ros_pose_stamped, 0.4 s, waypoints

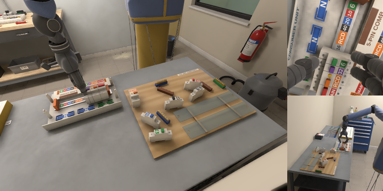R 732 -413 957, -1 0 -100, -83 -55 1, 56, tips 0 -40 177, 15 37 178, -15 40 178. Base. Camera 1186 -134 1337, -70 1 -71, 5 100 -3
pose: {position: {x: 0.7321, y: -0.4129, z: 0.9574}, orientation: {x: 0.881, y: -0.474, z: -0.003, w: 0.003}}
gripper: {position: 0.0562}
thumb: {thumb_x: 0.0000, thumb_y: -0.0399, thumb_z: 0.1767}
index: {index_x: 0.0152, index_y: 0.0374, index_z: 0.1776}
middle: {middle_x: -0.0152, middle_y: 0.0402, middle_z: 0.1777}
base: {forward: 0.0000, left: 0.0000, turn_left: 0.000}

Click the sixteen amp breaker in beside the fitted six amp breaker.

pose: {position: {x: 0.7351, y: -0.3329, z: 0.9902}, orientation: {x: 0.914, y: -0.405, z: -0.005, w: 0.005}}
gripper: {position: 0.0566}
thumb: {thumb_x: 0.0000, thumb_y: -0.0404, thumb_z: 0.1767}
index: {index_x: 0.0152, index_y: 0.0383, index_z: 0.1777}
middle: {middle_x: -0.0152, middle_y: 0.0395, middle_z: 0.1775}
base: {forward: 0.0000, left: 0.0002, turn_left: 0.000}
